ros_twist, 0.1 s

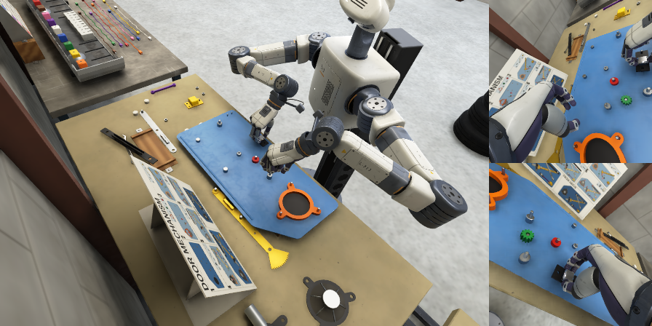R 388 59 57, 0 0 -100, 92 40 0, 21, tips 15 29 124, 24 64 125, 6 65 125, -10 43 56, -22 41 51. L 419 300 164, 0 0 -100, -91 42 0, 27, tips 15 -26 124, 24 -67 126, 6 -67 125, -10 -40 66, -21 -39 59. Base. Camera 685 777 826, -20 -60 -77, -97 24 6

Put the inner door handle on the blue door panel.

right_twist: {linear: {x: 0.000, y: 0.001, z: -0.006}, angular: {x: 0.06, y: 0.01, z: -0.04}}
right_gripper: {position: 0.006}
right_thumb: {thumb_x: 0.000, thumb_y: 0.000, thumb_z: 0.000}
right_index: {index_x: 0.000, index_y: 0.000, index_z: 0.000}
right_middle: {middle_x: 0.000, middle_y: 0.000, middle_z: 0.000}
right_ring: {ring_x: 0.000, ring_y: 0.000, ring_z: 0.000}
right_little: {little_x: 0.000, little_y: 0.000, little_z: 0.000}
left_twist: {linear: {x: 0.000, y: 0.000, z: 0.000}, angular: {x: 0.00, y: 0.00, z: 0.00}}
left_gripper: {position: 0.027}
left_thumb: {thumb_x: 0.000, thumb_y: 0.000, thumb_z: 0.000}
left_index: {index_x: 0.000, index_y: 0.000, index_z: 0.000}
left_middle: {middle_x: 0.000, middle_y: 0.000, middle_z: 0.000}
left_ring: {ring_x: 0.000, ring_y: 0.000, ring_z: 0.000}
left_little: {little_x: 0.000, little_y: 0.000, little_z: 0.000}
cmd_vel: {linear: {x: 0.000, y: 0.000}, angular: {z: 0.00}}
